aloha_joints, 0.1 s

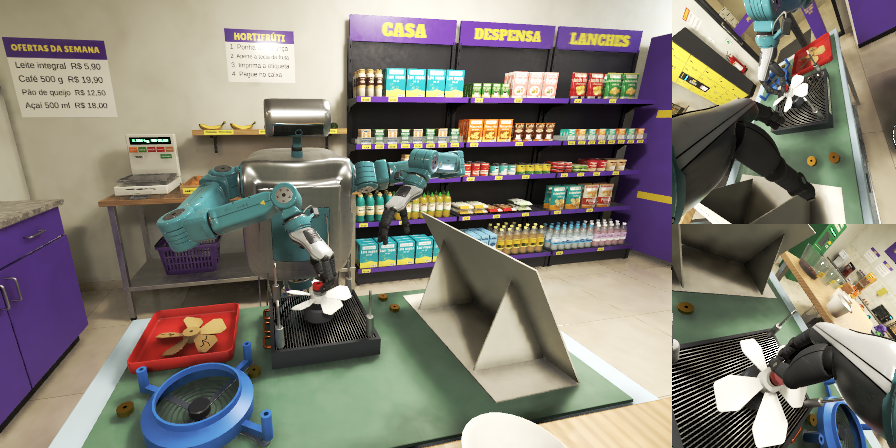R joints 87 21 -71 108 51 -84 52, 527 3 922, 0 1 -100, 88 47 0, 0, tips 30 51 118, 24 63 126, 7 65 125. L joints 136 78 -108 130 107 -59 -4, 418 236 995, 0 0 -100, -57 82 0, 96, tips 15 12 123, 24 -106 124, 6 -106 126. Torso joints 211. Base. Camera 1263 -116 1291, -94 20 -28, 21 98 -1
[2.372, 1.355, -1.893, 2.264, 1.868, -1.038, -0.077, 1.00, 0.015, 0.012, 0.123, 0.024, -0.106, 0.124, 0.006, -0.106, 0.126, 1.515, 0.370, -1.231, 1.881, 0.882, -1.462, 0.902, 0.00, 0.030, 0.051, 0.118, 0.024, 0.063, 0.126, 0.007, 0.065, 0.125, 0.211, 0.000, 0.000, 0.000]

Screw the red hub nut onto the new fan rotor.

[2.372, 1.355, -1.893, 2.263, 1.868, -1.037, -0.078, 1.00, 0.015, 0.012, 0.123, 0.024, -0.106, 0.125, 0.006, -0.107, 0.126, 1.513, 0.376, -1.233, 1.886, 0.882, -1.469, 0.903, 0.93, 0.016, -0.008, 0.124, 0.024, 0.099, 0.125, 0.006, 0.100, 0.125, 0.211, 0.000, 0.000, 0.000]
